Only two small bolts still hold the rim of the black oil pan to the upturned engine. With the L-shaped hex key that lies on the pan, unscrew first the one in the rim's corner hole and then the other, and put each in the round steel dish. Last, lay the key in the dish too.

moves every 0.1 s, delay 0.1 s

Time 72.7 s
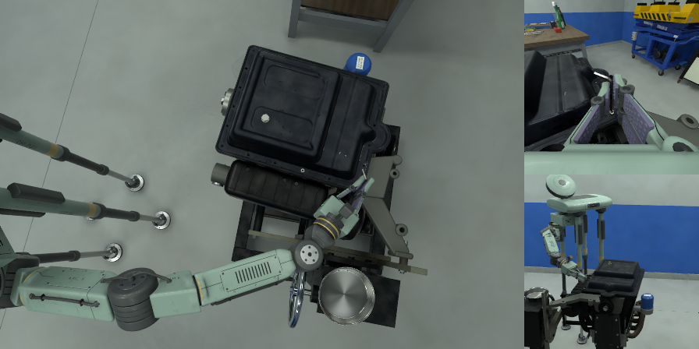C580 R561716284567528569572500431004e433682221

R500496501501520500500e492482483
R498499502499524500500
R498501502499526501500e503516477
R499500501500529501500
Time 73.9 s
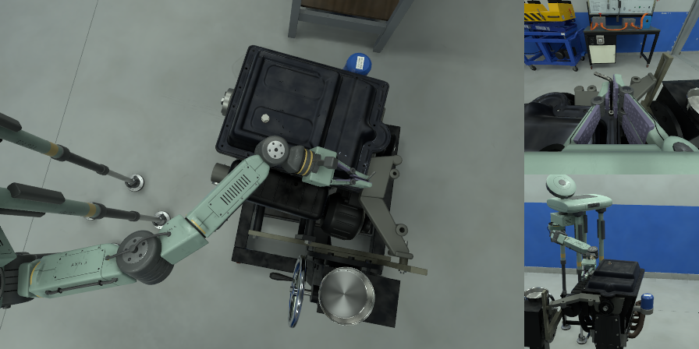C580 R560716285592528474473500404004e435692243

R500500500
hold
hold
R500500500500499502500
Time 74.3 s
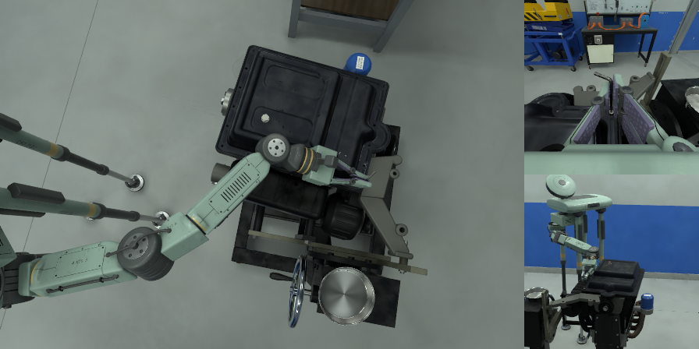C580 R560716286592529474472500404004e435692243

R500501500501499503500
R500502500501500503500
R501503500500500501500
R500503501
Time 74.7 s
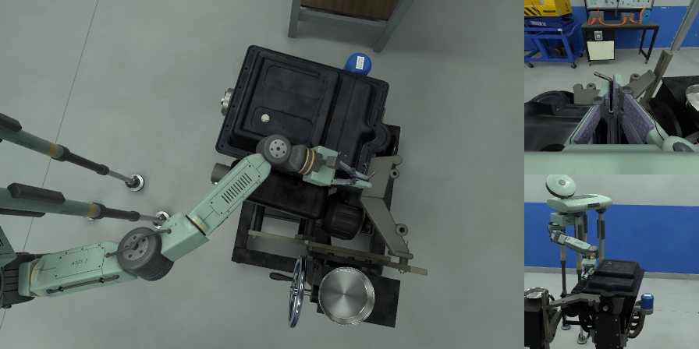C580 R560716285591532474473500404004e435692243

R500503500500498500500
R501503500500493500500
R501500499500488500500
R501500498500481500500
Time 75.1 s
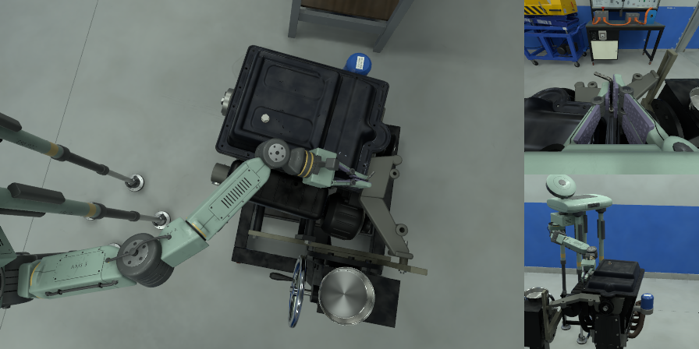C580 R560717285593532483482500402004e436690236

R501500498500475500500
R501500498500471500500e496489450
R501500499499471500500
R500500500499477499500
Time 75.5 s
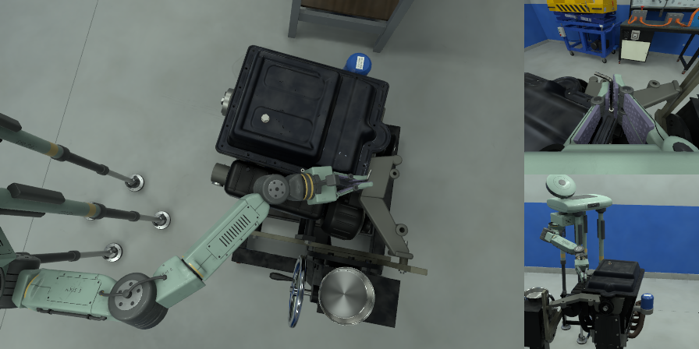C580 R560717285592533520521500402004e434685216

R500500500500484499500
R500500501500489500500
R500501501499490500500e496490500
R498504502499489501500
